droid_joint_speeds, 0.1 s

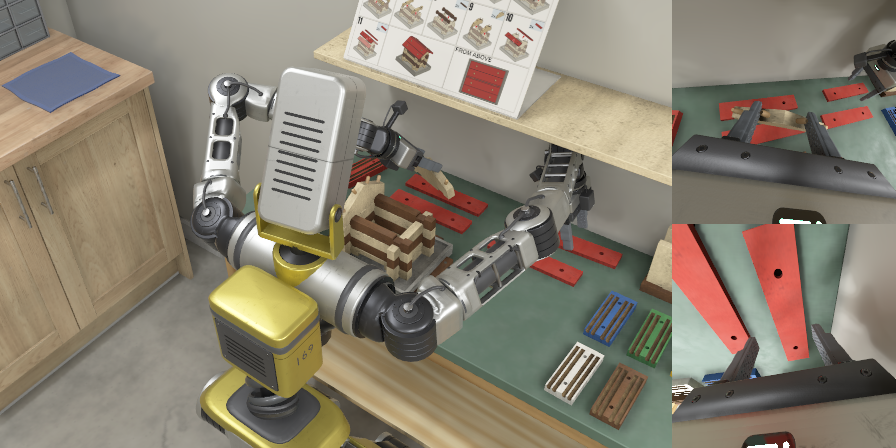R joints 99 17 -113 36 -83 89 -76, 622 -283 49, 1 -26 -97, 100 6 0, 75. L joints 119 37 -112 115 -120 46 74, 529 51 166, 71 -36 -60, -40 -91 8, 61. Torso joints 329. Base. Camera -650 -665 1198, 57 48 -66, 62 -79 -4

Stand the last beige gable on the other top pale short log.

[-0.04, 0.00, 0.00, 0.00, -0.01, -0.04, 0.01, 0.32, 0.26, 0.26, 0.10, 0.35, 0.77, -0.44, -0.92, 0.54, 0.021, 0.000, 0.000, 0.00]
